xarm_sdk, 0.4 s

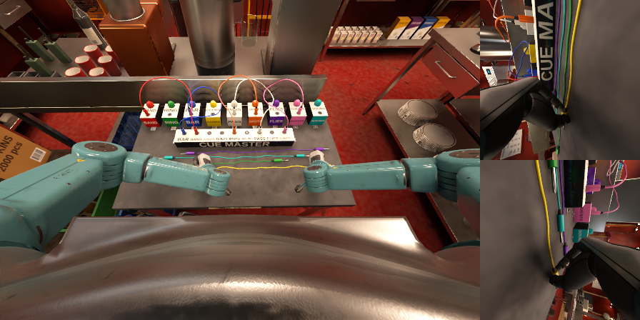R 383 -349 13, 6 -71 -70, 100 7 1, 2, tips 15 34 124, 16 58 125, 7 44 73. L 367 191 13, 3 71 -71, -100 4 -1, 1, tips 15 -35 124, 16 -59 126, 7 -44 71. Base. Head 0 62. Camera 92 0 611, 47 0 -88, 0 -100 0
right.set_servo_cartesian([382.7, -349.3, 12.9, 179.5, 45.2, 93.8])
right.set_gripper_position(20)
right.move_thumb(15.0, 33.8, 124.1)
right.move_index(15.9, 58.0, 125.3)
right.move_middle(6.7, 44.0, 72.8)
left.set_servo_cartesian([366.8, 190.7, 13.1, -179.5, 45.0, -91.7])
left.set_gripper_position(9)
left.move_thumb(14.8, -35.1, 124.3)
left.move_index(15.6, -58.6, 126.0)
left.move_middle(6.5, -43.5, 71.1)
base.move(0.0, 0.0, 0.0)
head.move(-0.1, 62.1)

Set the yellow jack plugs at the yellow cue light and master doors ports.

right.set_servo_cartesian([383.6, -344.3, 49.1, 179.7, 41.2, 93.3])
right.set_gripper_position(0)
right.move_thumb(16.2, 40.3, 122.5)
right.move_index(16.9, 51.7, 124.0)
right.move_middle(6.7, 44.0, 68.8)
left.set_servo_cartesian([368.1, 190.8, 48.5, -179.9, 41.0, -91.0])
left.set_gripper_position(0)
left.move_thumb(15.8, -42.9, 121.9)
left.move_index(17.2, -49.2, 123.0)
left.move_middle(6.6, -43.7, 66.1)
head.move(-0.1, 61.9)
